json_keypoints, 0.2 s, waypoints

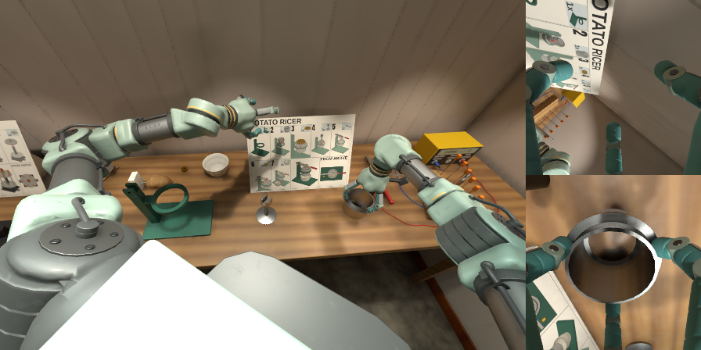R 628 -62 82, 0 0 -100, -99 15 0, 82, tips 0 -51 147, 42 24 147, -42 24 146. L 580 327 331, 90 -12 -41, 31 84 44, 88, tips 0 52 147, 45 -26 147, -45 -26 147. Base. Head 30 49. Camera 95 42 683, 57 33 -75, 50 -87 0
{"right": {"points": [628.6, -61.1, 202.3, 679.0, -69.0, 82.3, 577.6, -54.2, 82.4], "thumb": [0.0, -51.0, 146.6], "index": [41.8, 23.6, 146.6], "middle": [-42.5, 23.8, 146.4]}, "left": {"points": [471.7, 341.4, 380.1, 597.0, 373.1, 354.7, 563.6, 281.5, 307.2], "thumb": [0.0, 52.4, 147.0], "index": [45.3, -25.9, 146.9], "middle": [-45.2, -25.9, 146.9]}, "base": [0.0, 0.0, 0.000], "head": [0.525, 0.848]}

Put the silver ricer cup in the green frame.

{"right": {"points": [613.2, -60.5, 242.6, 656.4, -67.2, 122.5, 569.6, -54.4, 122.7], "thumb": [0.0, -28.8, 142.8], "index": [12.8, 7.3, 137.8], "middle": [-13.2, 7.4, 137.7]}, "left": {"points": [471.3, 341.1, 380.4, 596.7, 373.1, 355.2, 563.2, 281.1, 307.4], "thumb": [0.0, 52.2, 147.0], "index": [45.6, -26.1, 146.9], "middle": [-45.6, -26.1, 146.9]}, "base": [-0.1, 0.1, 0.000]}
